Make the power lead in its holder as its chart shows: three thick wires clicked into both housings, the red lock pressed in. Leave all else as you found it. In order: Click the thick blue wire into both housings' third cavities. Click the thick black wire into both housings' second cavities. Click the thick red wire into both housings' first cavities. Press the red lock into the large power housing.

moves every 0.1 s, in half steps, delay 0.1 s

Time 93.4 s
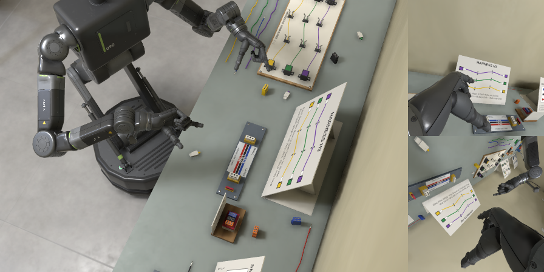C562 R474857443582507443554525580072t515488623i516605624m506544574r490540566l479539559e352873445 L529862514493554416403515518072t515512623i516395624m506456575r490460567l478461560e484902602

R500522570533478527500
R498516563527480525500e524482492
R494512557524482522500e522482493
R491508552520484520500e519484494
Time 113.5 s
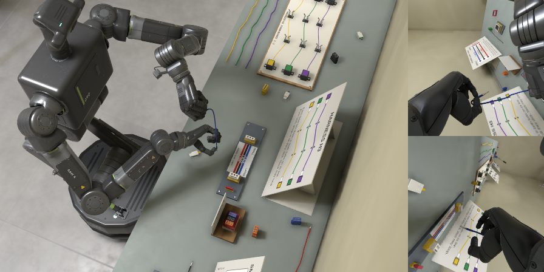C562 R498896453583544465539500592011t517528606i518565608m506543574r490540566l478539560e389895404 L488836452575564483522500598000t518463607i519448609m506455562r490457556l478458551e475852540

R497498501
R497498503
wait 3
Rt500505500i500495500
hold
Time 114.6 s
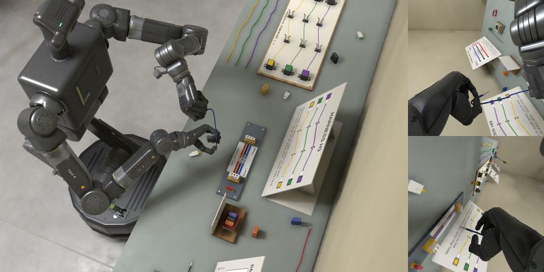C562 R497897453583544465539500592003t517533606i518560608m506543574r490540566l478539560e389895404 L489836452575564483522500598000t518463607i519448609m506455562r490457556l478458551e475852540

Rt500503500i501495500
Rt500503500i500495500
Rt500503500i500495499
Rt500503500i500495499
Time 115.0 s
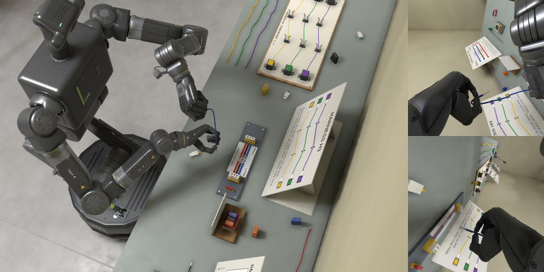C562 R497896453583544465539500592000t517536606i519554608m506543574r490540566l478539560e389895404 L489836452575564483522500598000t518463607i519448609m506455562r490457556l478458551e475852540

Rt500503500i501495499
Rt500505499i501495498
Rt500505499
Rt501504498i501496497l500500499
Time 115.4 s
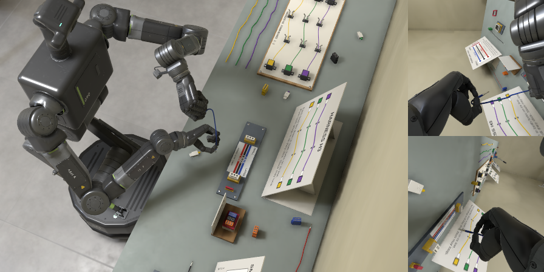C562 R497896453583544465539500592000t518537607i519551609m506543574r490540566l478539560e389895404 L489836452575564483522500598000t518463607i519448609m506455562r490457556l478458551e475852540

Rt501511493i502489492m500500498r500500498l501501498
Rt502517488i503484487m500500497r500500497l501500497
Rt502518488i503483486m500500497r500500497l501501497
Rm500500497r500500497
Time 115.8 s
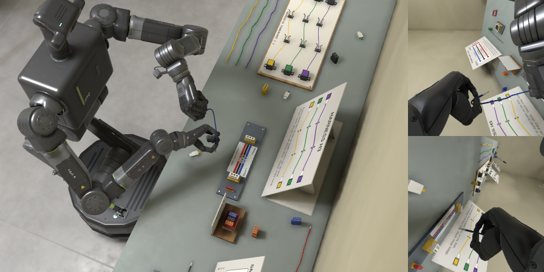C562 R497896453583544465539500592000t518540606i520550607m506543572r490540565l479539558e389895404 L489836452575564483522500598000t518463607i519448609m506455562r490457556l478458551e475852540

Ri503484488m500500497r500500497l501500497
Rm500500497r500500497l500500498
Rm500500497r500500497l500500498
Rm500500497r500501497l500500498
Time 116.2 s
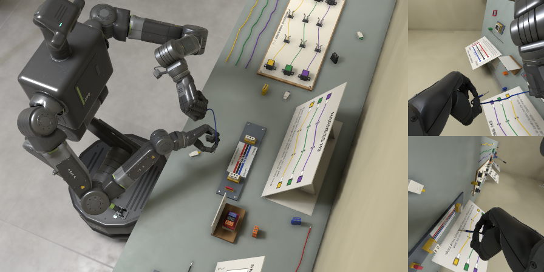C562 R497896453583544465539500592000t518540605i520549607m506543569r490540561l479539555e389895404 L489836452575564483522500598000t518463607i519448609m506455562r490457556l478458551e475852540

Rm500500497l500501498
Rm500500497r500501498l500501498
Rt502517489m500501498r500501498 L499500502
R502498494m500501498l500501499 L518514504499502497500
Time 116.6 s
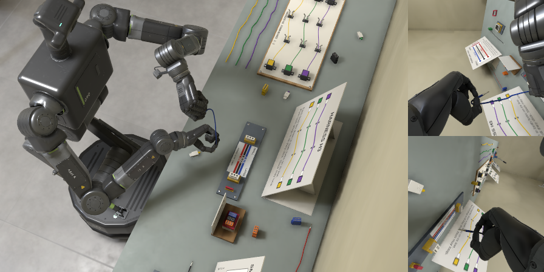C562 R497896453583544465539500592000t518540606i520549607m506543565r490541558l479540553e389895404 L489836452575564483522500598000t518463607i519448609m506455562r490457556l478458551e475852540

R506498489502500501500r499501499l500501499 L540534508498504495500
R509498486m500501499r499501499 L562552512496504492500
R511500487503500499500 L574562514495504490500
R512500485503500499500r500501499 L578564514495506490500
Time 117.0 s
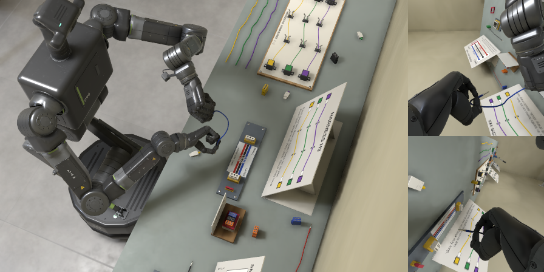C562 R499897451583544466539499592000t518540606i520549607m506545563r490542556l478542551e390894403 L496843454576562481524501597000t518463607i519448609m506455562r490457556l478458551e474858546

R511500483504498500500 L578566514495506490500
R515500476506498500500 L575566515495506490500
R520502469506500500500 L573570516495506490500
R526502465506500500500 L567574521493506489500
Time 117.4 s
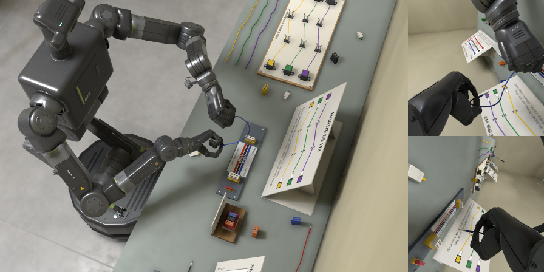C562 R502897448583545468538496592000t518540606i520549607m506545563r490543556l478542551e390892400 L513857456580556476528502596000t518463607i519448609m506455562r490457556l478458551e470866556

R527502463506498500500 L559582526493508489500
R526502465506498500500 L544588531496508488500
R522504470506500500500 L529592536496506488500
R517508478504500500500 L513596539495506490500
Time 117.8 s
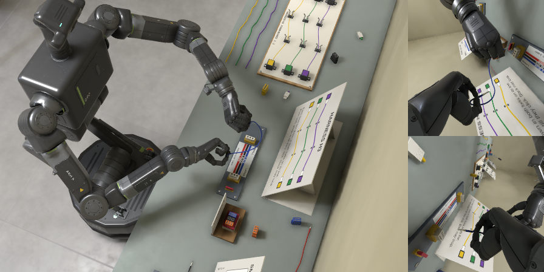C562 R508898440583547470537492592000t518540606i520549607m506545563r490543556l478542551e392888396 L526874461582548470533503594000t518463607i519448609m506455562r490457556l478458551e465873564

R514512484503500499500 L504596540495506490500
R512514490 L503586539495506490500
R512514492 L501576532496504492500
R511516493 L501562522498502495500e485510518
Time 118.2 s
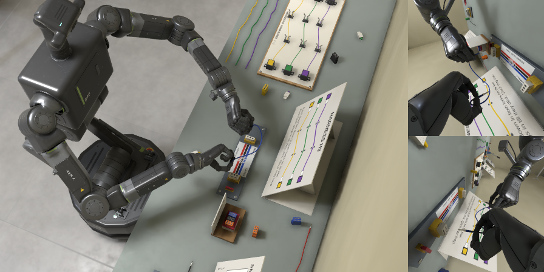C562 R511901436583547471537490592000t518540606i520549607m506545563r490543556l478542551e393886395 L529894469584541465537504593000t518463607i519448609m506455562r490457556l478458551e459878574

R510518495 L498550510e492508505
R508518495 L499542504e496504500
R508510496 L499532502e499502497
R503504497 L496520499e499502497
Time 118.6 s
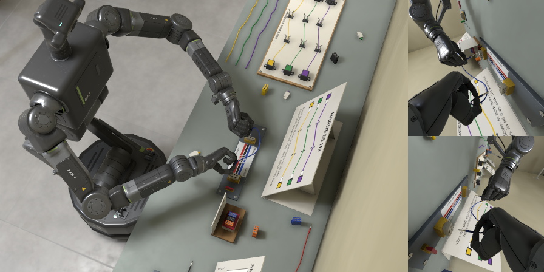C562 R514905435583547471537490592000t518540606i520549607m506545563r490543556l478542551e394885396 L529905472585539464538504592000t518463607i519448609m506455562r490457556l478458551e457880576

R500500500 Le501502498
L496498499
R497498501
hold
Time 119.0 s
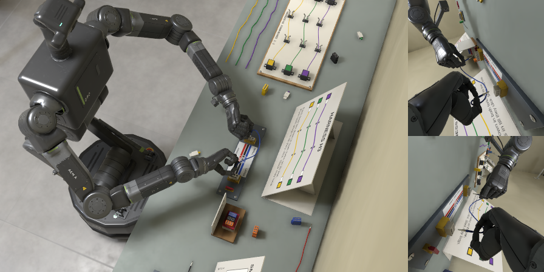C562 R515906435583547471537490592000t518540606i520549607m506545563r490543556l478542551e395885396 L529908472585539464538504592000t518463607i519448609m506455562r490457556l478458551e457880576

hold
hold
L497496497
hold
hold
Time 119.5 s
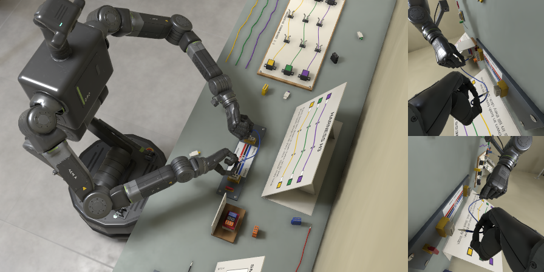C562 R515906435583547471537490592000t518540606i520549607m506545563r490543556l478542551e395885396 L529908472585539464538504592000t518463607i519448609m506455562r490457556l478458551e457880576

hold
hold
R501500498501500496500 L501500498501500496500
R502500494505500493500 L503502499503500492500
R504502495505500491500 L503502499505500491500
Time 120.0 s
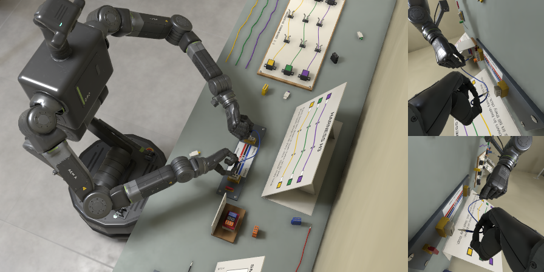C562 R515906435584546472537489592000t518540606i520549607m506545563r490543556l478542551e395885396 L529908472585538464538503592000t518463607i519448609m506455562r490457556l478458551e457880576

R504502495503500491500 L502502501505500491500
R504504495503500491500 L502502501505500491500
R504502495503500491500 L502502501505500491500
R503502497503500492500 L503502499505500493500
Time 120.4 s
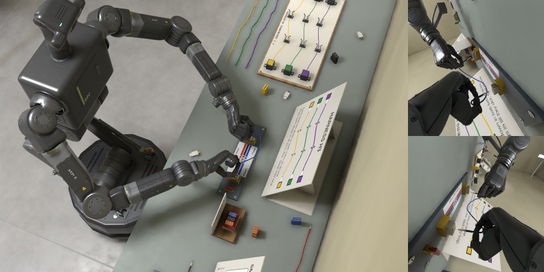C562 R516907434587542473536484592000t518540606i520549607m506545563r490543556l478542551e394886396 L530909472587534465538498592000t518463607i519448609m506455562r490457556l478458551e456882575

R501504498 L503502499504500495500
R501506498503500499500 L500504500
R498508499 L497506501
R496508499501500498500 L497508501
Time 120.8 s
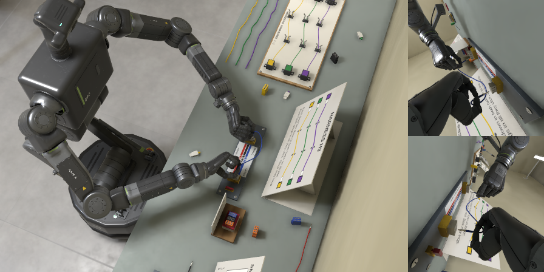C562 R517908433588540474536481591000t518540606i520549607m506545563r490543556l478542551e394886397 L531910472588532466538494592000t518463607i519448609m506455562r490457556l478458551e456882574

R496508500 L498508499
R494510498 L498510499
R494512498 L496512499
R496512499 Lt501490494i502511493
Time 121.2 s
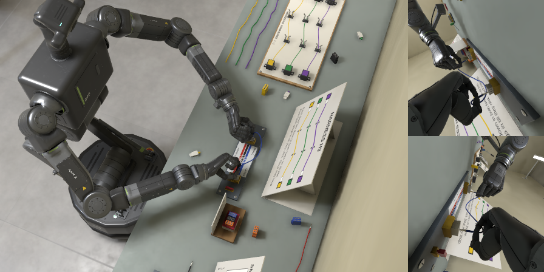C562 R517910433588539474536480591000t518540606i520549607m506545563r490543556l478542551e394887397 L531912472588532466538494592000t517463607i519448609m506455562r490457556l478458551e456882574

L498508499t502488493i503512492
Lt503486492i503514490
R499502497 Lt503484490i503516488
Lt504483489i504517487
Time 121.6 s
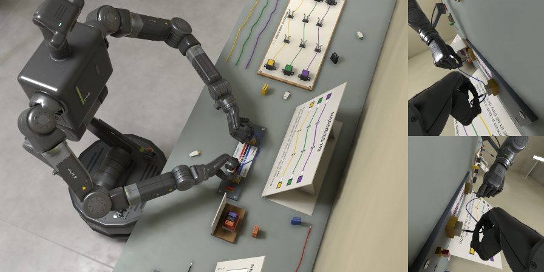C562 R517911433588539474536480591000t518540606i520549607m506545563r490543556l478542551e394887397 L531913472589532466538494592000t516462607i519448609m506455562r490457556l478458551e456882574

L497506501t504481487i504519485
L497510501
L497512501
L497510501
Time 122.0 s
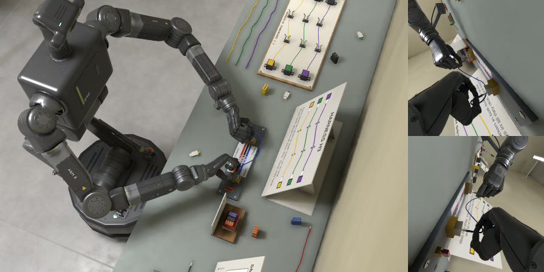C562 R517911433588539474536480591000t518540606i520549607m506545563r490543556l478542551e394887397 L531913472588532466538494592000t516462607i519448609m506455562r490457556l478458551e456882574

hold
hold
R498508499 L498502499t503483489i503516487m500500501r500501501l500501501
R498512499 L498498499t502491494i501507493m500501505r500502504l501502502
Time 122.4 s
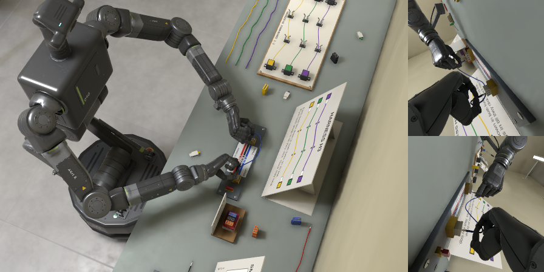C562 R517911433588539474536480591000t518540606i520549607m506545563r490543556l478542551e394887397 L531914472589531466538494592000t516462607i519448609m506455562r490457556l478458551e456882574

R498516499 Lt501501498i499496497m500501506r500502507l501501505
R497516497 L499496497t501505500i499491499m500501510r500502508l501502505
R495518496 L503486497t501506501i499491500r500500504
R495522496 L507478498i499494501r500500502l500500502
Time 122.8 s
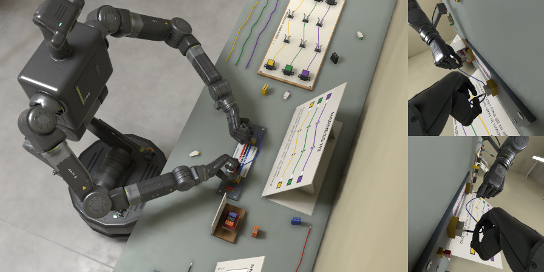C562 R517912433589538474535480591000t518540606i520550607m506545563r490543556l478542551e394887397 L531913472588532466538494592000t517464606i518442607m506457571r490460563l479460556e456882574

R495524496 L505482498t500501500m500500502r500500502l500500502
R495526496
R495528496 L501498498i500501500l500500502
R497524497 Ll500500501
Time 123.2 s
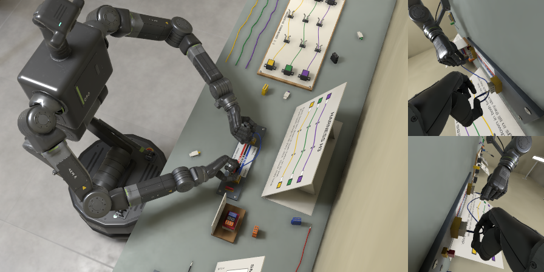C562 R516913433589538474535480591000t517541605i520549606m506545563r490543556l478542551e394887397 L532911471588532466538494592005t517467606i518438608m506457574r490460565l479461558e457881573

R495524496
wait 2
R496522494
hold
L503500499
hold
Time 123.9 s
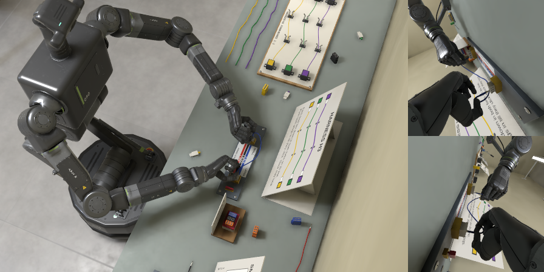C562 R517914433589538474535479591000t516541605i520550607m506545563r490543556l478542551e394887397 L532911471588532466538494592004t517467606i518439608m507457574r490460566l478461559e457881573

hold
L501500498
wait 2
Lt500496500i500505500
hold
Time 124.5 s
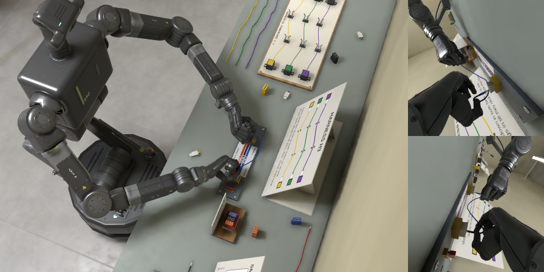C562 R517914433589538474535479591000t516542605i520550607m506545563r490543556l478542551e394887397 L532911472588532466538494592004t517467606i518439608m507457574r490460566l478461559e458881573

Li500505500
Lt500498500i501505500
Li501505500
Lt500498500i501505499
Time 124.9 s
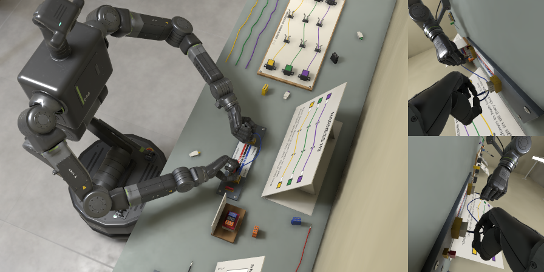C562 R517914433589538474535479591000t516542605i520550607m506545563r490543556l478542551e394887397 L532911471588532466538494592000t517463606i519445608m507457574r490460566l478461559e458881573

Lt500497500i500505499
Lt500496500i500505498
Lt500495500i501505498
Lt501496498i501505497
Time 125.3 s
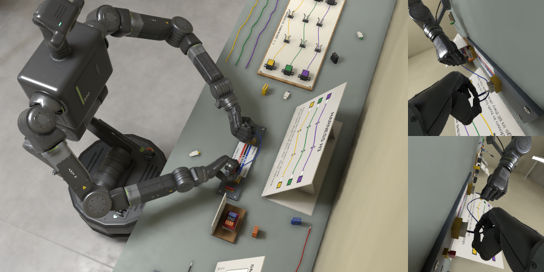C562 R517914433589538474535479591000t516542605i520550607m506545563r490543556l478542551e394887397 L532911471588532466538494592000t517462607i519448609m507457574r490460566l478461559e458881573

Lt502489493i503512492m500500497r500500498l501500498
Lt503483488i504517487r500500497
Lt503482487i504518486m500500497l501500497
Lm500500497r500500497
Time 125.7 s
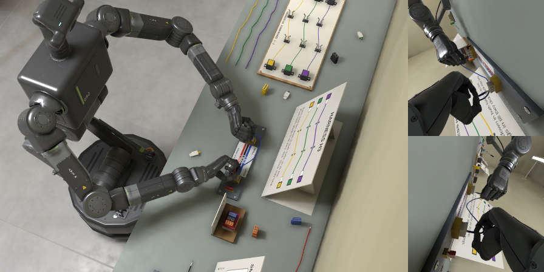C562 R517914433589538474535479591000t516542605i520550607m506545563r490543556l478542551e394887397 L532911471588532466538494592000t518460606i519450607m507457572r490460564l479461557e458881573

R495516496 L501502498t502483489m500500497r500500497l500500498
R498504499 L501508498m500500497l500500498
R498500499 L498512499m500500497r500500497l500499498
R498500499 L497514501m500500497l500499498
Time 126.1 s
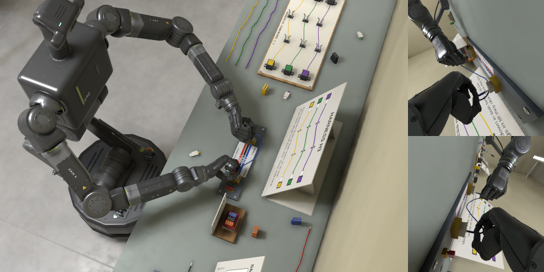C562 R517913433588539474536480591000t516541605i520549607m506545563r490543556l478542551e394887397 L533911471588532466538494592000t518459606i520451607m507457568r490460561l479460555e458880573

L497516503m500500497r500499497l500499498
L499518504m500500497l500499498
L499520504m500499498r500499498l500499498
L499522504m500499498
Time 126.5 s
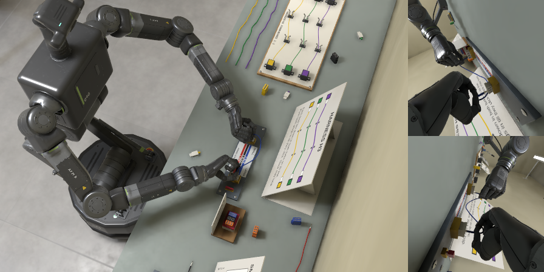C562 R516913433588539474536480591000t516541605i520549607m506545563r490543556l478542551e394887397 L533912471589531466538494592000t517459605i520451607m507456564r490459557l478459552e458880573

L496524505m500499499r499499499
L496528505
L496528505r500499499
L499520504r500499499
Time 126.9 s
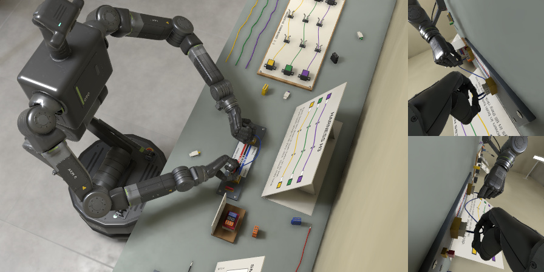C562 R516913433588539474536480591000t516541605i520549607m506545563r490543556l478542551e394887397 L533914471589531465538494592000t516459605i520451607m507455563r490458556l478458551e458880573

L498520506502500501500
hold
hold
R498500499t504514492i503486490m500500501r500500501 L499510502t504485490i503513490m500500501r500500501
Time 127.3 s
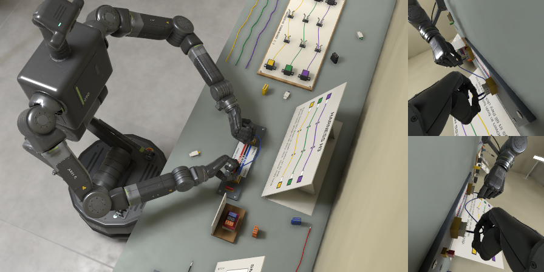C562 R516913433588539474536480591000t516541605i520549607m506545563r490543556l478542551e394887397 L533914471589531465538495592000t516459605i520451607m507455563r490457556l478458551e459879573

R498498499t503504497i501497496m500499505r500500503l501498502 L501502498t503495497i501503496m500501505r500500503l501502502
Rt502493501i499509500m500499508r500498508l500499504 L499502497t502506501i499490500m500502507r500502508l500501505e495508496
Rt502489503i498514501m500499509r500498505l500498505 L499502497t501511501i498486501m499501509r500501506l500502505e495506496
Rt502487504i497515502m500500507r500499503l500499504 Lt501512502i498486502e496504499
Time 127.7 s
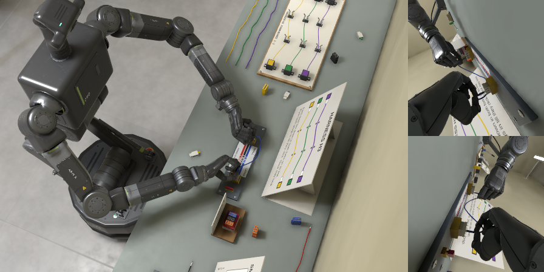C562 R516913433588539474536480591000t516539604i520554607m506544569r490541561l478540554e394887397 L533914471588532466538494592000t516462605i520446606m507457569r490459561l478460554e458880573

R493492502t501492502i498510501m500500504r500500502l500500502 Li498492501m500499504r500500502l500500502
R476478506502500501500t500498499i499502500l501500502 L493492502t500502501i499498501r500500502l501500502
R459466506504502501500r500500502e459534506 L488488504r500500502
R451464484513510505500i500498500r500500502l501500502e447538506 L483488506t500499500r500500502l500500502
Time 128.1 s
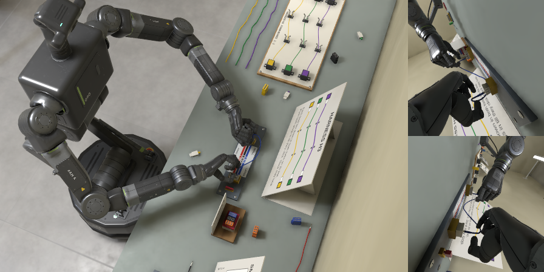C562 R514911434588540474536480591010t518530607i517565608m506544574r490541564l478539557e392888397 L533914471588532466538494592010t517471607i517435608m507456574r490459564l478461558e458881573

R449466458521516512500e448528498 L483486506498500499500i500501500r500501501l500500502
R451466441528520517500r500500502 L481486506r500501501
R454468440530520517500l500500501 L483486506
R454470440531520516500 L483484511
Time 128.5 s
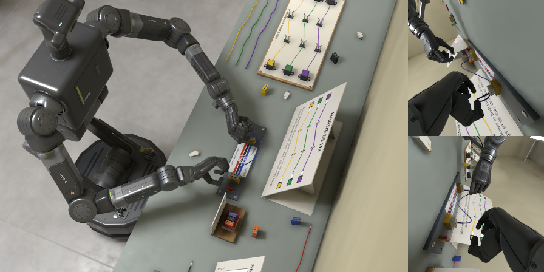C562 R503905426581552472548470582009t518530606i518564608m506544574r490541566l479540559e381894397 L529911472588532465538495592009t517470607i518436608m507456574r490460566l478461560e455883575

R454470440529520515500 L482482515
R454470440528520517500 L479484516499500502500
R456468441528520517500 L479484518500500504500
R454468440530520517500 L480484520500500504500
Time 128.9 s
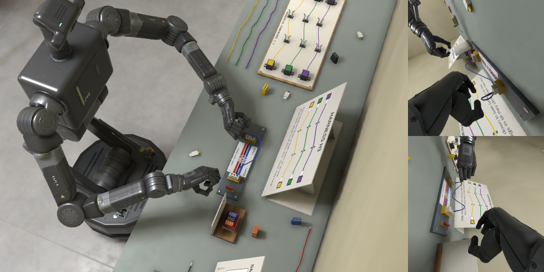C562 R494900415571565473561461569009t517530606i518564608m506544574r490541566l479539560e373895393 L526908475588532465538495592009t517470607i518436608m507456574r490460566l478461560e452884578

R454470440530520517500 L479482522500500504500
R456474439528520517500 L478482520500500506500
R461478439528520517500 L479482522500500506500
R468484437528520517500e485486484 L479482522500500504500
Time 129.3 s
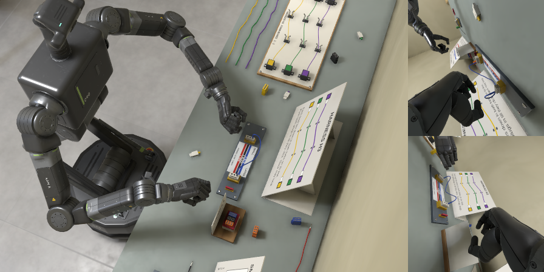C562 R484894400558579480576456548009t517530606i518564608m506544574r490541566l479539560e367892388 L521905480587536465538496592009t517470607i518436608m507456574r490460566l478461560e450883584

R473490435530520517500e490486486 L479482522502500505500
R480500433530520517500e495486485 L480482520502500505500
R483506430528520517500e499484485 L479482522500500506500
R486508429528520517500 L479482522500500506500
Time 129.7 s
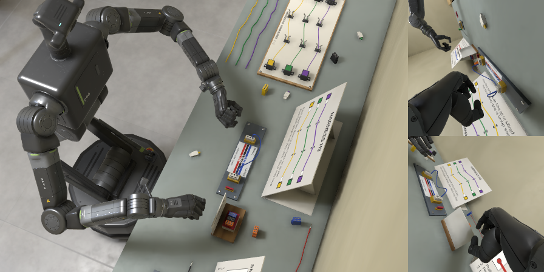C562 R478893387545589491587459526009t517530606i518564608m506544574r490541566l479539560e364889385 L517902484585540466539497592009t517470607i518436608m507456574r490460566l478461560e448881589

R486508429528520517500 L479482522500500504500
R486510429527520519500 L479482522500500504500
R488510429528520517500 L480482520500500504500
R488512429530520517500 L480482520500500506500
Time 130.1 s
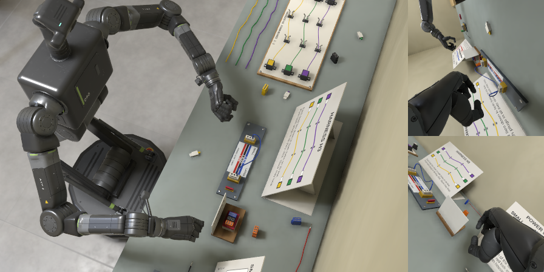C562 R475896373533594505594467506009t517530606i518564608m506544574r490541566l479539560e365885382 L513898489584543466539498592009t517470607i518436608m507456574r490460566l478461560e446878594

R486512429530520517500 L480484518500500504500
R486510429528520517500 L482484519500500504500
R486512429528520517500 L483486517500500504500
R488512429528520517500 L484486515500500504500
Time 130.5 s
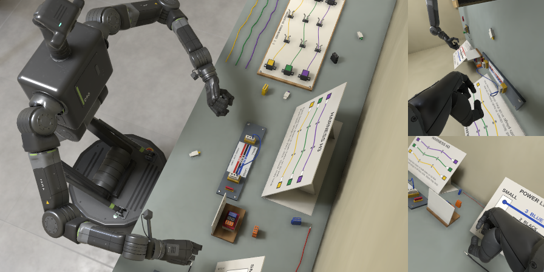C562 R472899360524595519597478488009t517530606i518564608m506544574r490541566l479539560e368881379 L509896492582546466539499592009t517470607i518436608m507456574r490460566l478461560e445875599

R488514429528520517500 L486488514
R488530434525520518500 L489490513501500503500
R490548445522518515500 L489492513501500503500
R495568473514510509500 L490492511501500503500
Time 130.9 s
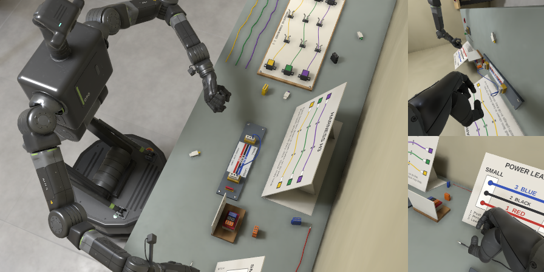C562 R469904344516591538595496470009t517530606i518564608m506544574r490541566l479539560e375875377 L506893495581548467538499592009t517470607i518436608m507456574r490460566l478461560e443872602

R499580497505504504500 L490492509499500502500
R501570509 L495492509499500502500
R501550509500502500500 L495492507
R500524504
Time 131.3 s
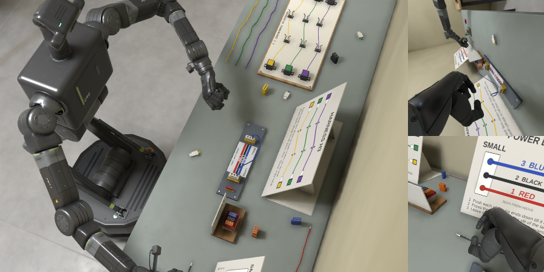C562 R469919343515590542594500467009t517530606i518564608m506544574r490541566l479539560e380876380 L505892497580549467538500592009t517470607i518436608m507456574r490460566l478461560e443870604

R499508504
L497498501
hold
hold
hold
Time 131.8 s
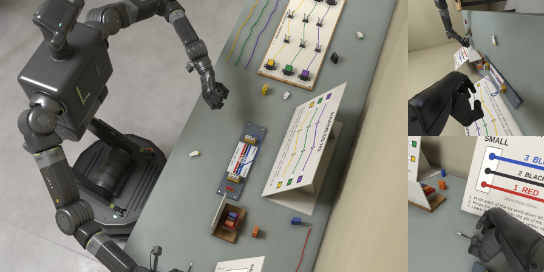C562 R469921344515590542594500466009t517530606i518564608m506544574r490541566l479539560e380877380 L505892497580549467539500592009t517470607i518436608m507456574r490460566l478461560e443869604

L499498504
hold
L497498503
hold
hold
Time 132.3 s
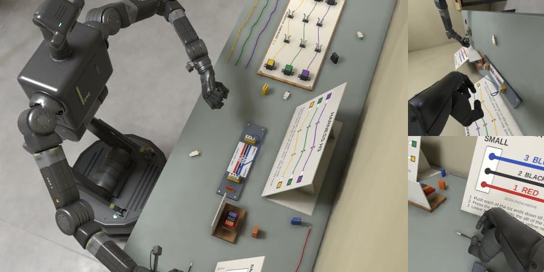C562 R469921344515590542594500466009t517530606i518564608m506544574r490541566l479539560e380877380 L504892498580549466539500592009t517470607i518436608m507456574r490460566l478461560e442869605

hold
R504512512
R507528522498502499500
R508536524
R504532518500502500500
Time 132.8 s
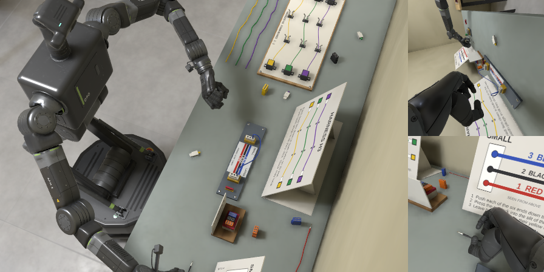C562 R470924346515590541594500466009t517530606i518564608m506544574r490541566l479539560e380879382 L504892498580549467539500592009t517470607i518436608m507456574r490460566l478461560e442869605

R503526514
R499524508
R499514502
hold
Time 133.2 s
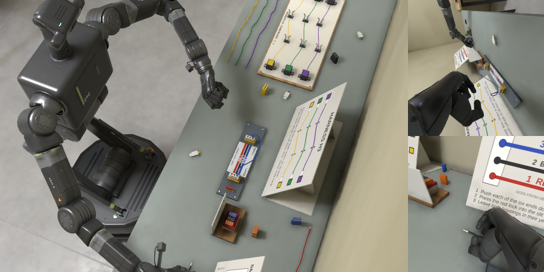C562 R471931349516590541594500465009t517530606i518564608m506544574r490541566l479539560e380882384 L504892498580549467539500592009t517470607i518436608m507456574r490460566l478461560e442869605

hold
hold
Rt500505500i501495500
hold
R497502501
